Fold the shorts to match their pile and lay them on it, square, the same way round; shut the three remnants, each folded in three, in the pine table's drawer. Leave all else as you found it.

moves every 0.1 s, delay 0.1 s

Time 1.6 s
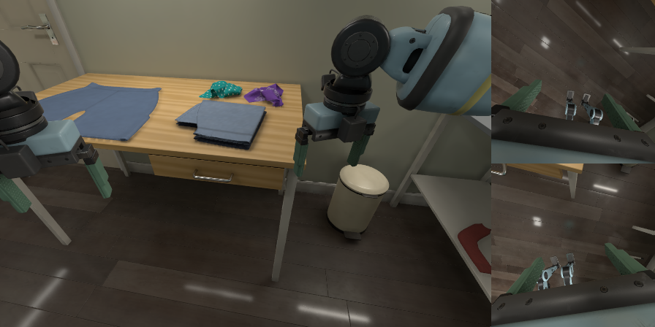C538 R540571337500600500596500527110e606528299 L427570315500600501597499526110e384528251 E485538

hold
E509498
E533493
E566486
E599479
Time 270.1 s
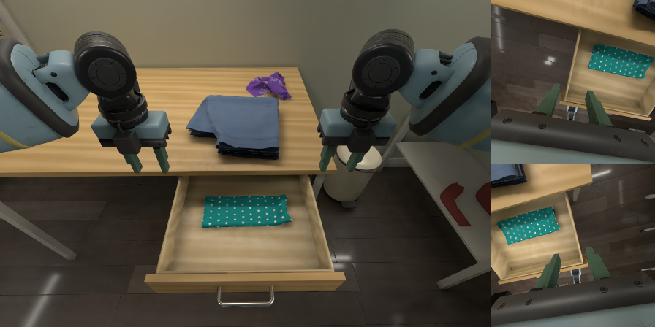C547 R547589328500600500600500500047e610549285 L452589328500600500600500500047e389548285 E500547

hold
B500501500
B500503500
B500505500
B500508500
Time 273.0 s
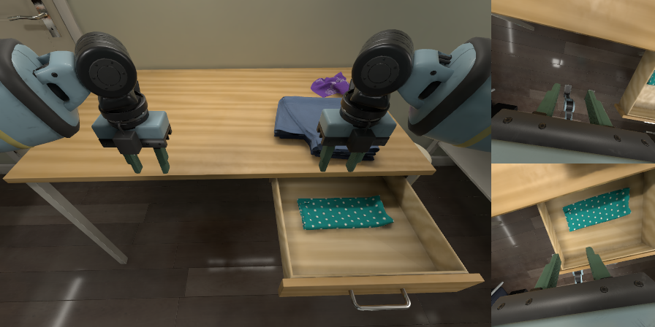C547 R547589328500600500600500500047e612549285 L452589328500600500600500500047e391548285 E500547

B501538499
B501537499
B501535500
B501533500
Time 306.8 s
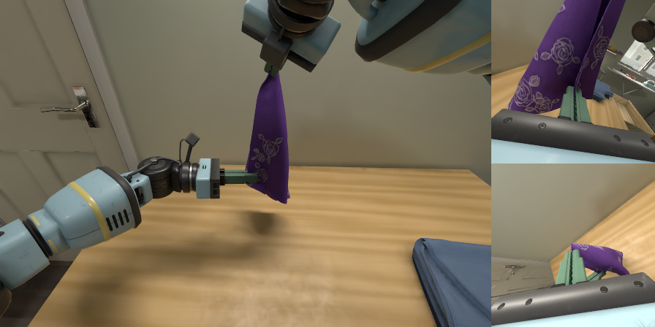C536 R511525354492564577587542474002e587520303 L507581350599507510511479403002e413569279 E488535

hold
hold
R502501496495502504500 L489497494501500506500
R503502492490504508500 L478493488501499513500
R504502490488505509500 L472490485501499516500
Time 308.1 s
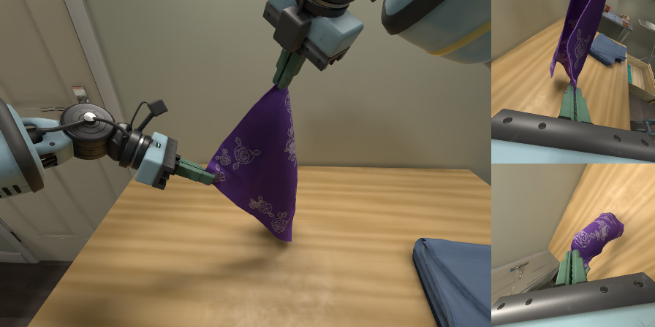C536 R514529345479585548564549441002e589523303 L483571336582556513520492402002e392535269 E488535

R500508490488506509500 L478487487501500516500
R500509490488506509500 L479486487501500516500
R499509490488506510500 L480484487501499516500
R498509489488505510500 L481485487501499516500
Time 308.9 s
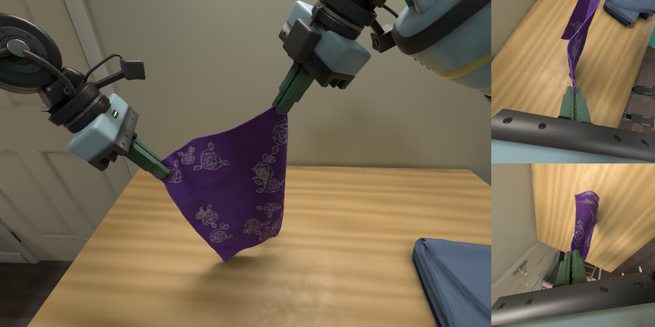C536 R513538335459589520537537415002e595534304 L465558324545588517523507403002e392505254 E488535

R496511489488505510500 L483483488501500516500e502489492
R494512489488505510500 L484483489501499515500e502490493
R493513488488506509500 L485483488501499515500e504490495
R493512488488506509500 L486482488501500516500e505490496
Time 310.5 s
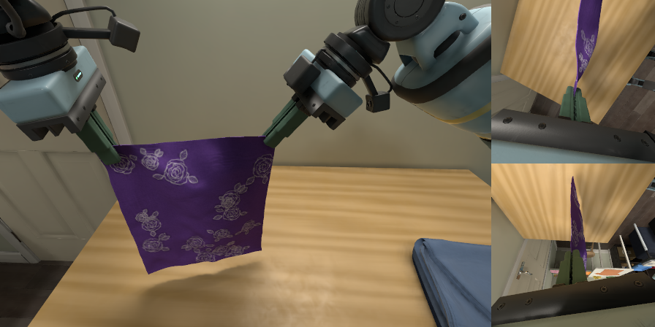C536 R508546327441581502520517403002e601545303 L454546316510598519519517403002e394499251 E488535

B498501499
B491504495
B481510489
B470516482
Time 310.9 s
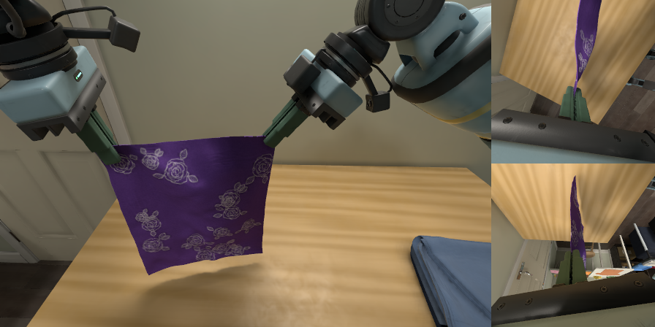C536 R508547327441581502520517403002e600545303 L454547316510598519519517403002e394499250 E488536

B459521477
B452525472
B447528469
B443531466
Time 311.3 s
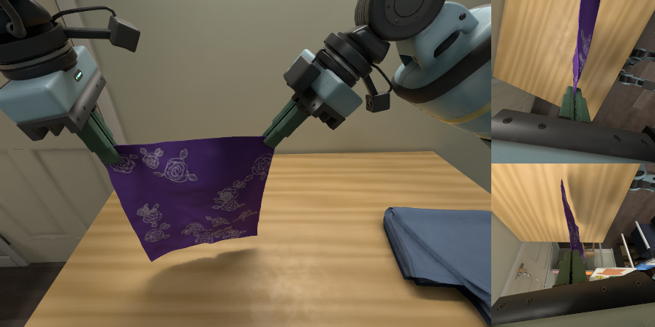C536 R508546327441581502520517403002e600545307 L454546316510598519519517403002e394499252 E488535

B442531466
B444530467
B449528470
B455524473
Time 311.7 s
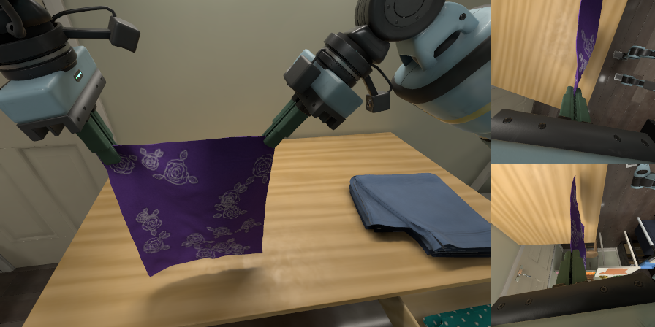C536 R508546327441581503520518404002e601545304 L454546316510597520519517403002e394499251 E488535

B463519478
B473514484
B484508490
hold
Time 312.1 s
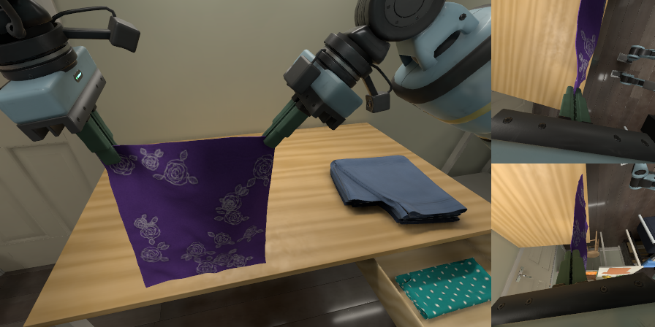C536 R508546327441581503520518404002e601545305 L454546316510597520519518403002e394499252 E488535

hold
hold
hold
hold
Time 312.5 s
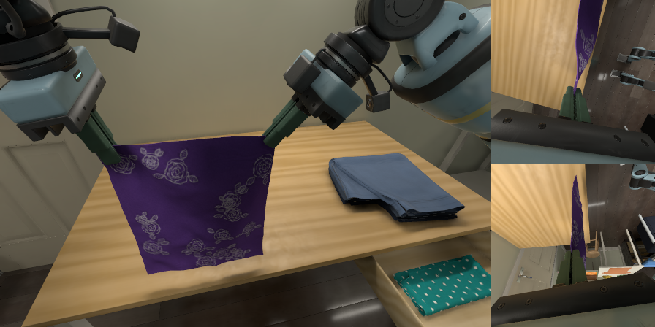C536 R508546327441581502520517403002e601545303 L454546316510598519519517403002e394499250 E488535

hold
hold
hold
E503503
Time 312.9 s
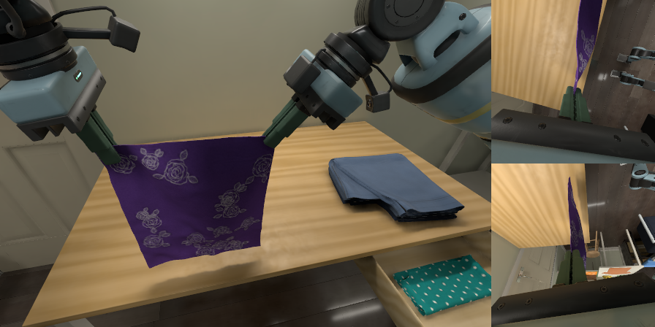C536 R508546327441581502520517403002e601545303 L454546316510598519519517403002e394499250 E488535

E518516
E538534
E549544
E541536
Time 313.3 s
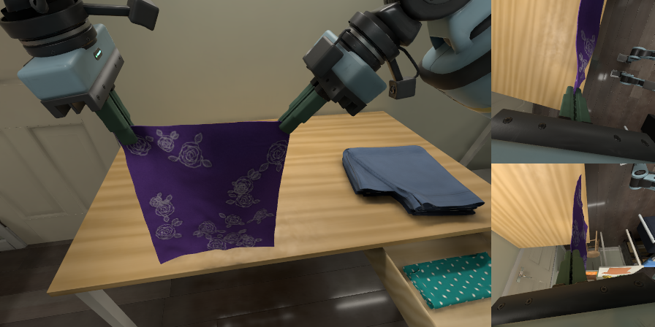C542 R520544326442581509508517402002e609543291 L465544322513598518508517402002e397497264 E495542

hold
hold
hold
hold
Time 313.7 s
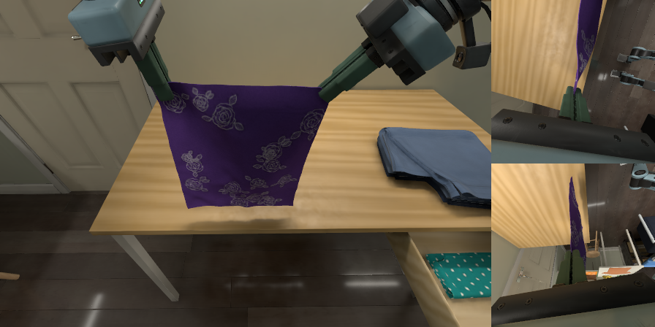C546 R528543325443581514500517401002e614541283 L473543325514598517499517401002e401495273 E500546

hold
hold
hold
hold
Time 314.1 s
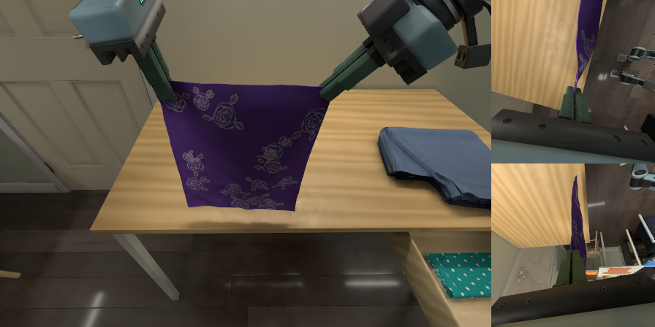C546 R528543325443581514500517401002e614541282 L473543325514598517499517401002e401495273 E500546

hold
R501506491499500499500 L501507491499500499500e494506501
R502511483 L502514482e488513503
R502514480499500499500 L502516478499500499500e486516504
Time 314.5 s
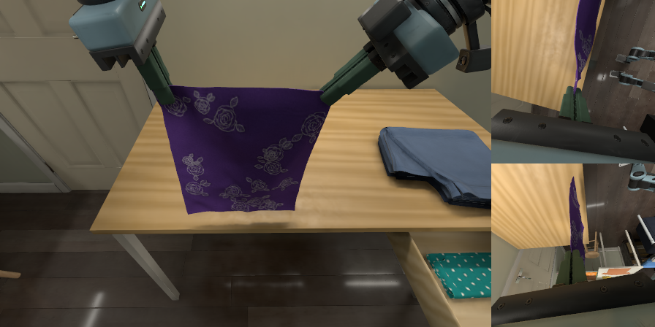C546 R528544322443581514500517401002e614542282 L473545323515598516500516401002e400496273 E500546

R502514479498500498500 L502515477498500499500e487515503
R502514479 L502516478498500498500e489511500
R501514481498500499500 L502517480e491507498
R501515490500500499500 L501517489
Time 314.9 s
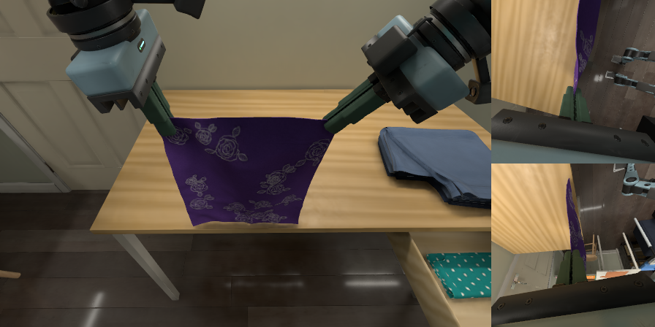C546 R529550314445583512500515401002e619544278 L474551313517597515500515401002e394502274 E500546

R501516499 L500518499501500500500
R500517504502500500500 L500519504502500500500
R500518506502500500500 L500518506502500500500
R500517512504500500500 L500517512503500500500
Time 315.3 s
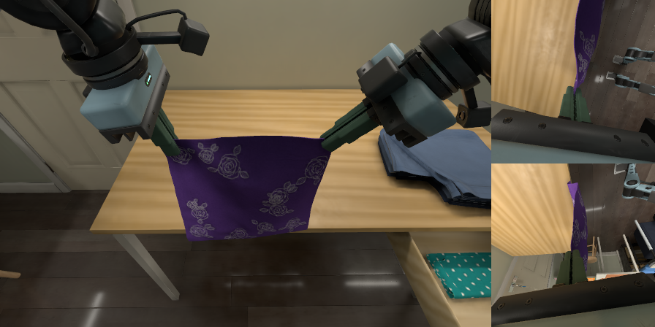C546 R529557313445583514500517401002e621548276 L474559313517597516500517401002e393504275 E500546

R500516520504500500500 L500516519505500500500
R500516524505500500500 L499516523505500500500
R500516525505500500500 L499516525505500500500
R500514527505501500500 L499515528505500500500
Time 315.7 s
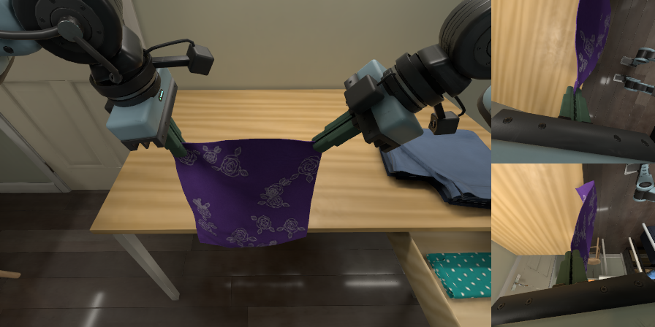C546 R529564321445582519501523403002e620552276 L474566321517596522501522402002e393508278 E500546

R500513531505501500500 L500513531505500500500
R500513533505500500500 L500512533505500500500e508507509
R500513533505500500500 L499513533506500500500e508506508
R500512533505500500500 L499513533506500500500e509507509
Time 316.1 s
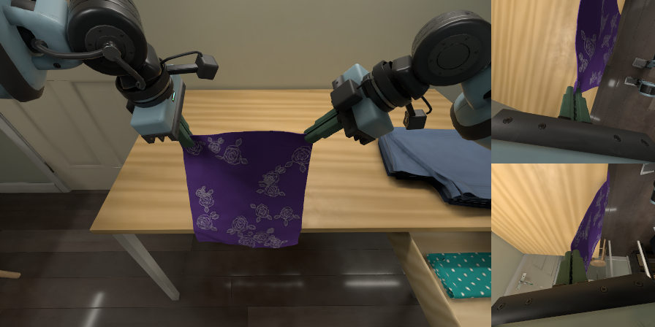C546 R529570334445580524501529404002e618555279 L474572334517594528501529404002e396512281 E500546

R500512533505501500500 L499512533505500500500
R500513534505501500500 L499512534505500500500
R500514534505500500500e488505508 L500513535505500500500
R500513535505500500500e488503508 L500512535505500500500
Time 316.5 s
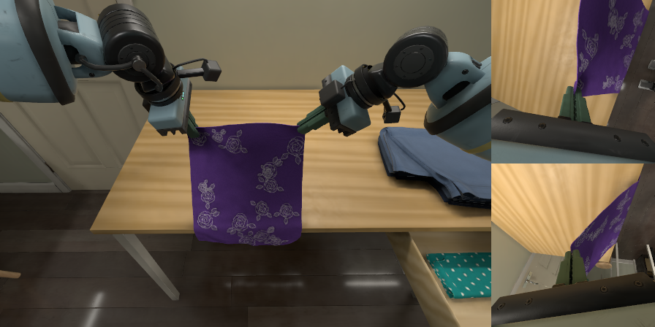C546 R529576349446578530501536407002e613558282 L474578348517592535501535406002e400516286 E500546

R500512535505500500500e487503508 L500512535506500500500
R500512535505501500500 L499513535506500500500
R500513533505501500500 L499514533505500501500
R500519522505500500500 L499518523505500500500
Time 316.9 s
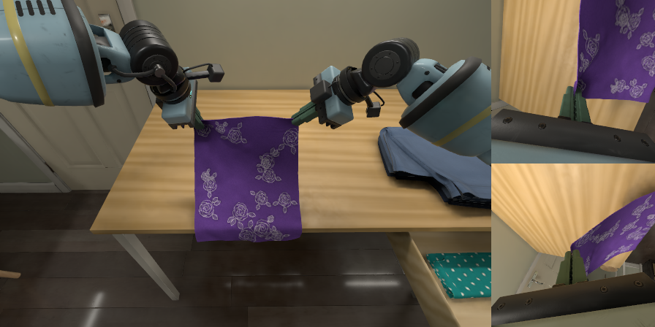C546 R529582366446576535500543410002e605560287 L474584365517589542500542409002e407523291 E500546

R500524511506500500500 L500523512506500500500
R500527506506500500500 L500526507506500500500
R500526505505500500500 L500526505505500500500
R500525502504500501500 L499524502504500500500e501507502
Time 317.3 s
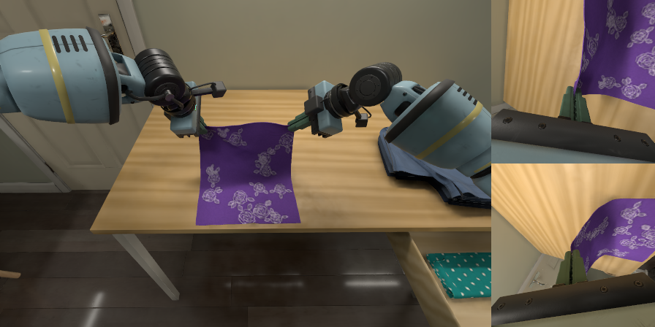C546 R529591369446573540501549413002e604565286 L474593369517586548501549413002e408527293 E500546

R500522498503500500500e505510494 L500522499
R500520495502500500500e505507494 L500518497502500500500
R500517496502500500500 L500518496502500500500
R500513498 L500512497502500500500
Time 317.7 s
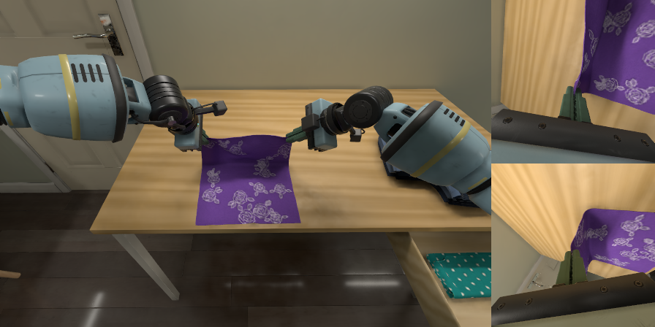C546 R529601368445572543501552415002e606569284 L474602369517584551500552415002e408530294 E500546

L500504499
hold
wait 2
R500500500
hold
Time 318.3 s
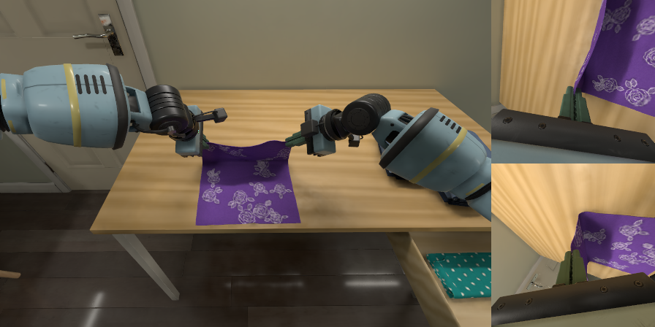C546 R529603368445571544501553415002e606571283 L474604368517584552501553415002e408531294 E500546

hold
R501500501
hold
R500500500
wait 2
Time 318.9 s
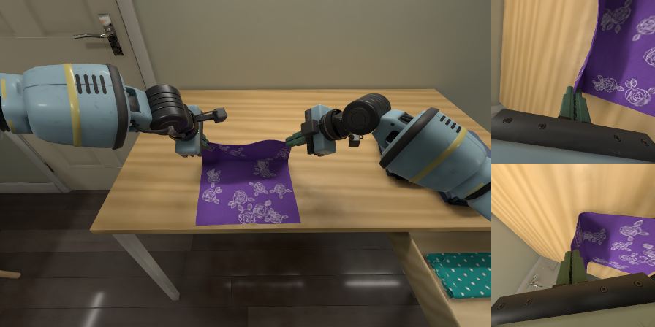C546 R529603368445571544501553415002e606571283 L474604368517584552501553415002e408531294 E500546

hold
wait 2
R500493508502500500500 L499493509501500500500
R500486517 L499486517502500500500
R499483520503500500500 L499483521502500500500
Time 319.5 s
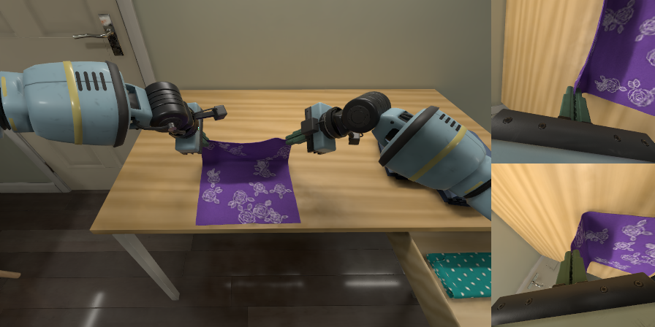C546 R529600372445571545501554416002e604570285 L474601372517583553501554416002e409531294 E500546

R499484520503501500500 L498484521503500500500
R500484520503501500500 L498484520503500500500
R499486518502500500500 L499485518503500500500
R500497508 L499497508
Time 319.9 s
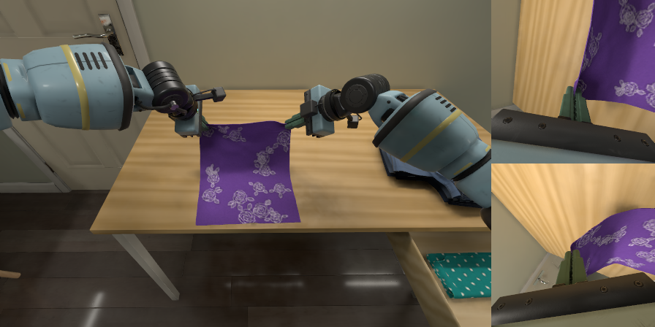C546 R529593380445569547500557418002e599567288 L473594380517581556500557418002e412531295 E500546

R500509497501500500500 L499510498
R501516492 L500516492
R500517491 L500516491
R500517492 L500517492
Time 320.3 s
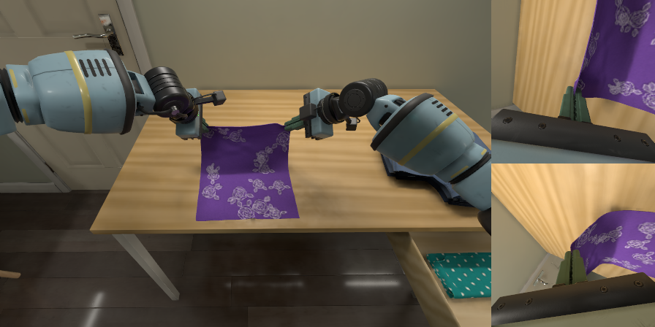C546 R529597378445569548500558418002e600569287 L473599378517581557501557418002e411532295 E500546

R500516492e506505495 L500516492
R500509495 L500509495
hold
L500500500
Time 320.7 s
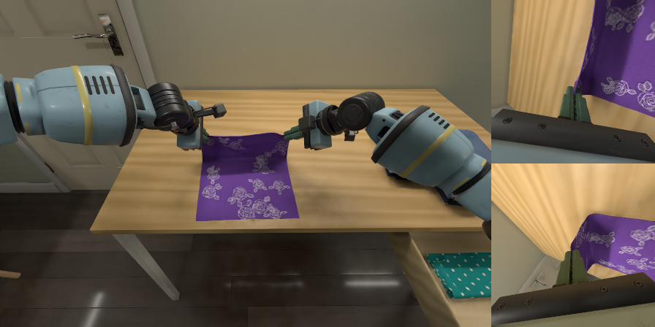C546 R529603375445569548500558418002e602571285 L473604376517581556501557418002e410534295 E500546

hold
hold
R500500500
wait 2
R500507494501501499500 L500507494502500501500
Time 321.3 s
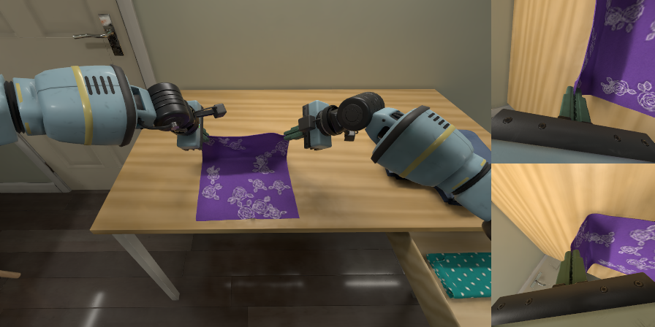C546 R529603375445569548500558418002e602571285 L473604376517581556501557418002e410534295 E500546

R500514489503502498500 L500514488503500501500e491512498
R500517486504502497500 L500517485503499501500e488518497
R500515486504502497500 L500515486503499501500e487521496
R500513488503502498500 L501513488503499501500e489521496
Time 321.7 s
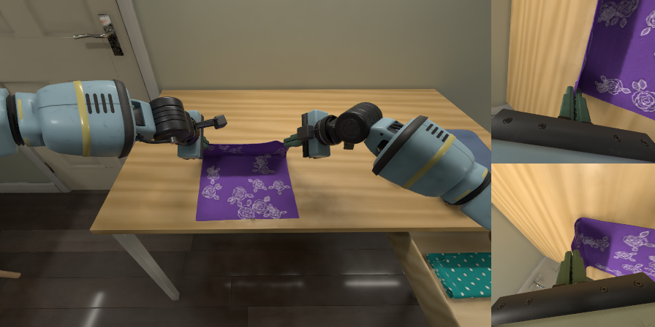C546 R529608372448568551500560420002e605574282 L473609372516579559500560420002e407539294 E500546

R501514489502502498500 L500513489503499501500e490522496
R500512489503502497500 L500511489503499501500e493521497
R500512489503502497500 L500512489502499502500e493521496
R500511489502502498500 L501511489502499502500e495520496
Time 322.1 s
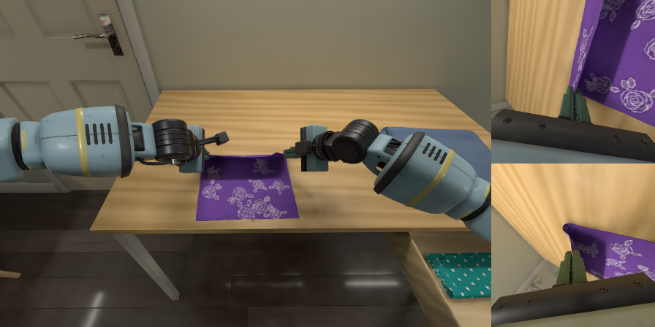C546 R529613366452568556500563423002e608577279 L473614367514577563501563423002e403548293 E500546

R501511490502502498500 L501511489503499501500e495522495
R500512490502502497500 L500511490502499501500e496523495
R500512490501502497500 L500511490501499501500e496520495
R500511491501502498500 L500509490501500501500e497518495
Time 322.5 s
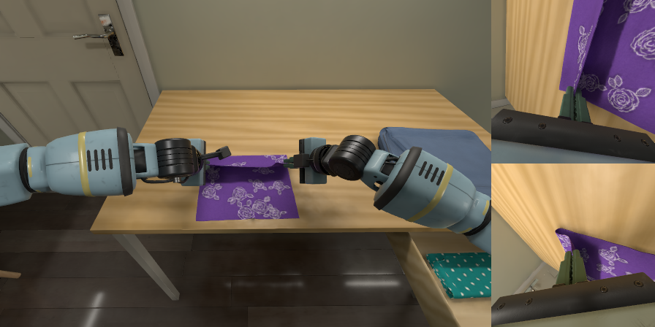C546 R529618362456568559500566425002e609580276 L473619362511575565501566424002e401557291 E500546

R500510491501502498500 L500509491501499501500e498517495
R500511491501502497500 L500510491501499501500e499517495
R500510491501502497500 L501509491501499501500e499516495
R500505495 L500505495e500510497
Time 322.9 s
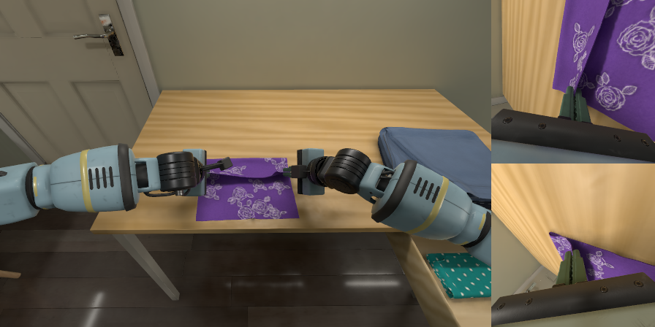C546 R529623357461569561501567426002e610584274 L473623358509574566501566425002e400566288 E500546

L500502498
hold
hold
R500500500500500500510 L500500500500500501510
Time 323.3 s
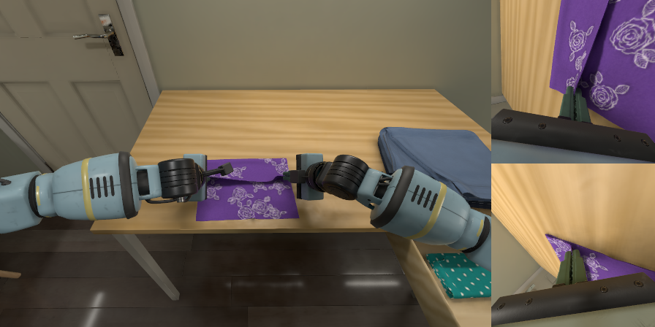C546 R529624357462569562501567426002e610584274 L473624357509574567501567426002e400567288 E500546

R500499499500500500515 L500499499500500501515e499506498
Le499509497
R500500498 L500500497500500500500
R501498495 L500499495e497507496
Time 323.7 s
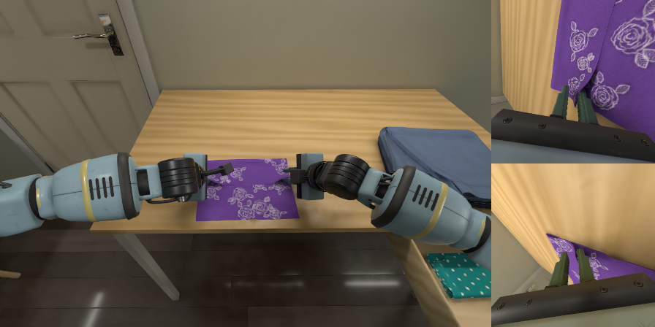C546 R529623356462569562501567426017e610584273 L473623356508574567500567426017e400569287 E500546

R501497492 L500497492e496509495
R500496491 L500497489e495508494
R499496491500500500505 L501496489500500500505e496507495
R500494489498502499500 L501495487498500500500e497508495
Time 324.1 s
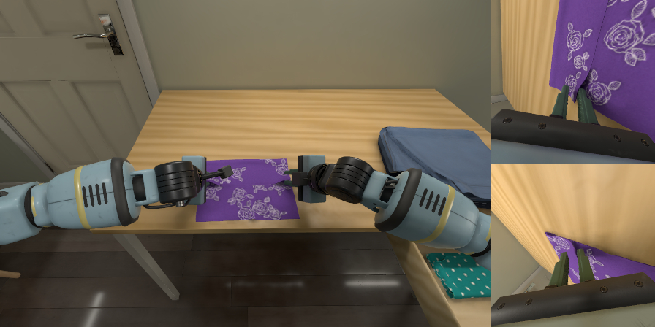C546 R529622353462569562501567426022e612584272 L473622352508574567500567426018e398572285 E500546

R500493486496503497500 L500493485496499501506e498508495
R500490485496503496500 L500491484496499501500e498503497
R500492484494503496507 L500492484495499501505
R500497484490503495500 L500495484490499501500
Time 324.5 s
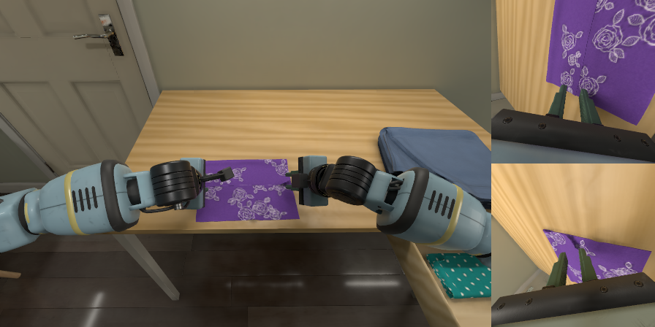C546 R529619346468575559500562421029e612582273 L473619345507578562501562422029e397574284 E500546

R499499485486503493504 L501498483486499501504
R499500484484503492500 L502500482484500502500
R499499483484503492504 L501500482483500502504
R500499483484503492500e487489515 L501499482483499502500
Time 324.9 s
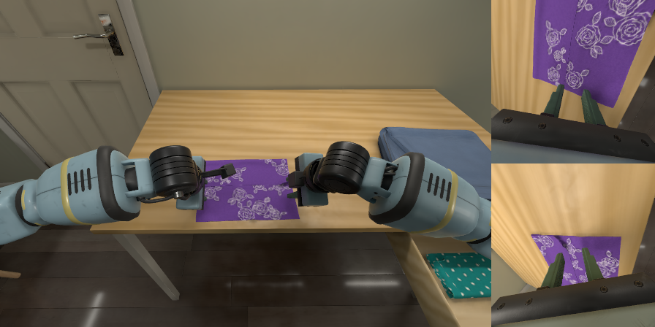C546 R529618340478587545502546411037e609580277 L473618339504589546500546411037e398572285 E500546

R500499483483503492504 L502498482483499501504
R500499482483503492500 L502498482483499501500
R500499482483503492504 L501498481484499502504
R500498483484503492500 L501499481484499502500
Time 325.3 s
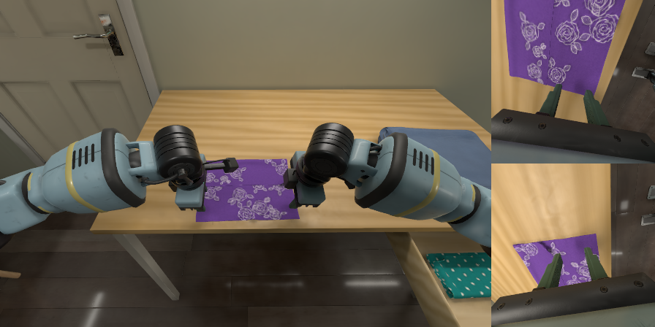C546 R529618333491597523502523403045e603576283 L474618331502597523500523403045e401571288 E500546

R500498484485502492500 L501499483485499502500e507496505
R500499489490501495500 L501499490490500501500
L500499496
hold
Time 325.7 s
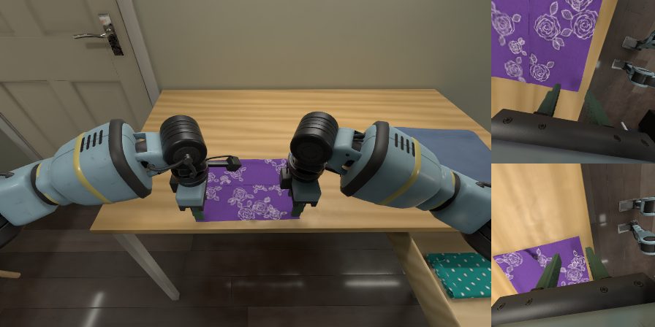C546 R529617327500600505501505400045e596574287 L474617325500600505500505400045e404569290 E500546

hold
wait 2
L500501501
hold
hold
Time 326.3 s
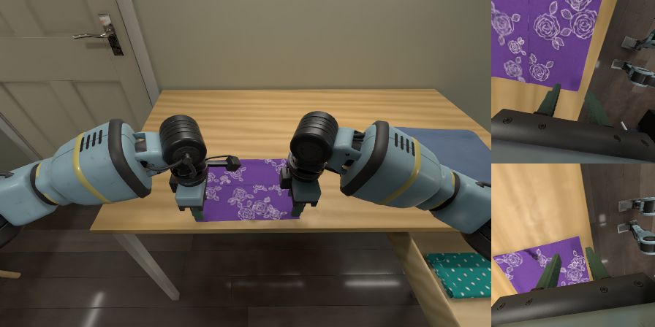C546 R529617327500600505501505400045e596574287 L474617325500600505500505400045e404569290 E500546

hold
R500507499 L501508500500499500500
R500515498500499500500 L501515500500498500500
R500519498500498500500 L501519500
R500518498500498500500 L501518500500499500500
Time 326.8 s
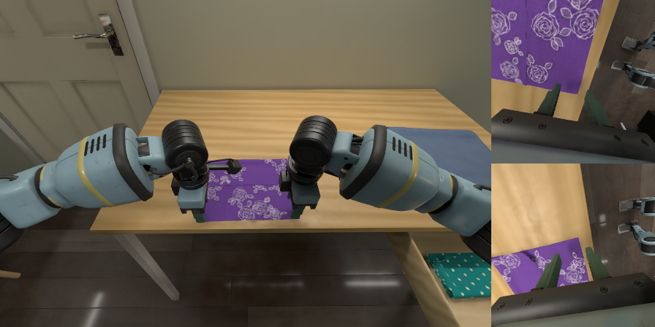C546 R529621327500600505502505400045e596576286 L474621325500600505502505400045e405572289 E500546

R500517499e501504498 L501517500500499500500
R500514499 L501514500
R500508500 L500508500
hold
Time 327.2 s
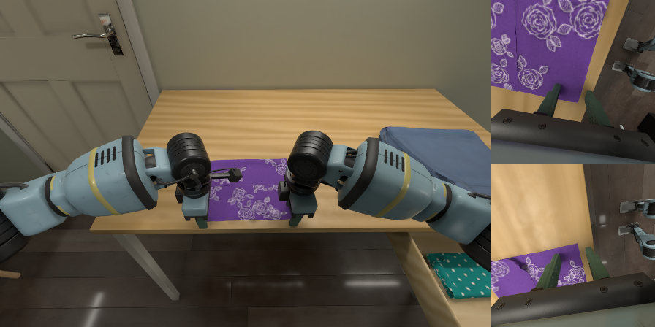C546 R529627326500600505503505400045e597578285 L475627326500600505503505400045e405574289 E500546

hold
R500503500500500500494 L500506500500500500494
hold
L500505500
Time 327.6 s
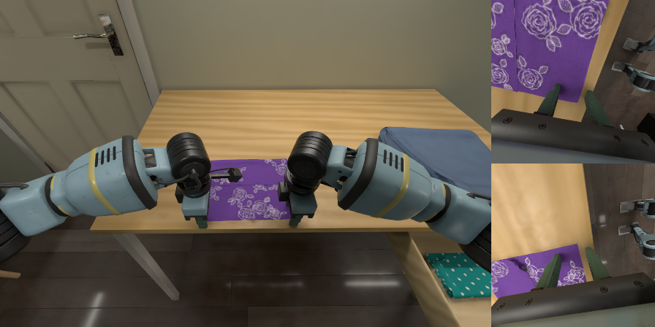C546 R529627326500600505503505400043e597578286 L475627326500600505503505400044e405574289 E500546

R500503502
R500503502500500500493 L500505502501500500493
hold
R500503503501500500500
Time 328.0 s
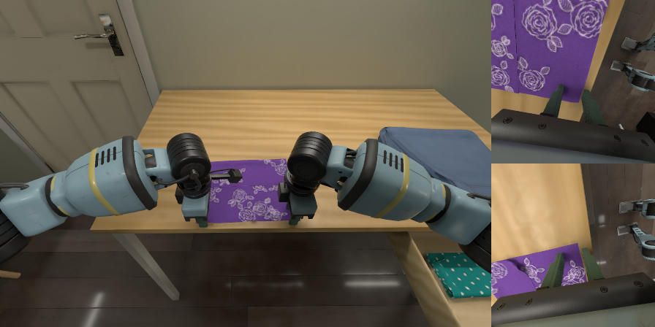C546 R529627326500600504503504400033e597578286 L475627325500600504502504400033e405574289 E500546

hold
R500503503501500500493 L500504504501499500491
hold
L500504502
